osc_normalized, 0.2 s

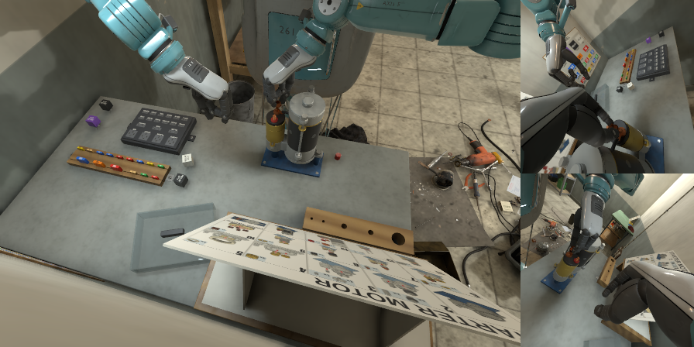R 494 -124 262, 0 0 -100, 11 99 0, 10, tips 15 29 124, 16 64 125, 6 44 74. L 375 -15 220, 3 -2 -100, -71 71 -4, 1, tips 16 -35 124, 16 -57 125, 7 -45 62. Base. Camera 847 83 668, -49 -16 -85, -26 97 -4

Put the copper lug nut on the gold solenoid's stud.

[0.000, 0.000, 0.000, 0.000, 0.000, 0.000, 0.79, 0.000, 0.000, 0.000, 0.000, 0.000, 0.000, 0.000, 0.000, 0.000, -0.001, -0.006, -0.019, 0.000, 0.000, 0.000, 1.00, 0.000, 0.000, 0.000, 0.000, 0.000, 0.000, 0.000, 0.000, 0.000, 0.000, 0.000, 0.000]
